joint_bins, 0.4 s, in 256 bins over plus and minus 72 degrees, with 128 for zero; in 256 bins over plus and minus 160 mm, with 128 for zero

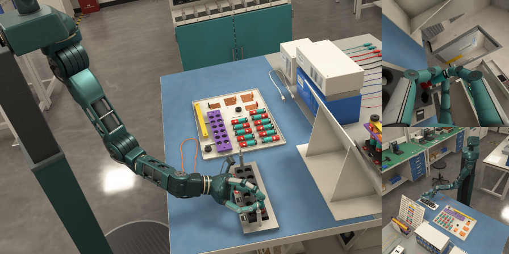R joints 76 20 70 65 -51 -7, 337 -578 90, 44 -90 -1, -78 -38 50, 18, tips 0 -19 152, 13 7 152, -15 9 151. Torso joints 658. Base. Camera -116 -1151 880, 37 74 -57, 82 -55 -18

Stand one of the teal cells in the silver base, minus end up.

128 128 125 130 129 125 4 128 128 128 128 128 128 128 128 128 128 128 128 128
